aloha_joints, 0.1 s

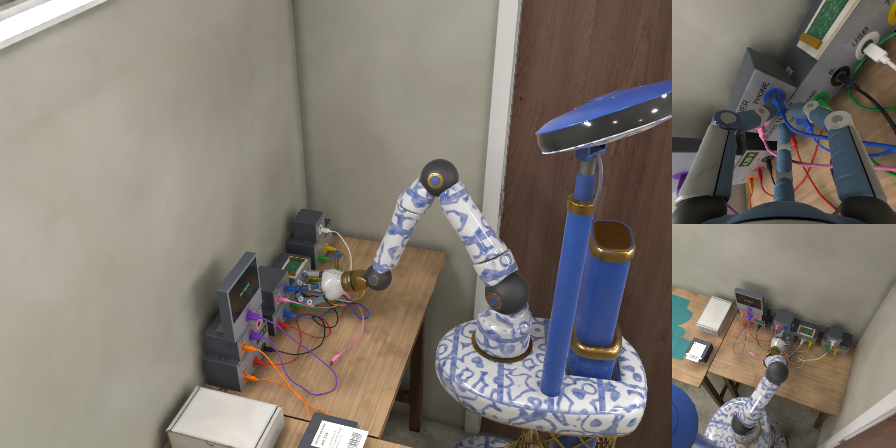R joints 37 37 33 130 5 -51 156, 633 -77 948, 92 -11 -36, -36 2 -93, 20, tips 0 -17 147, 15 9 147, -16 9 147. Torso joints 507. Base. Camera 140 1453 2189, 20 -82 -54, -98 -21 -4
[0.647, 0.637, 0.572, 2.270, 0.094, -0.889, 2.730, 0.14, 0.000, -0.017, 0.147, 0.015, 0.009, 0.147, -0.016, 0.009, 0.147, 0.507, 0.000, 0.000, 0.000]

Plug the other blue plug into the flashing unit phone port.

[0.653, 0.671, 0.570, 2.300, 0.052, -0.996, 2.740, 0.04, 0.000, -0.008, 0.143, 0.003, 0.002, 0.140, -0.004, 0.002, 0.141, 0.507, 0.000, 0.000, 0.000]
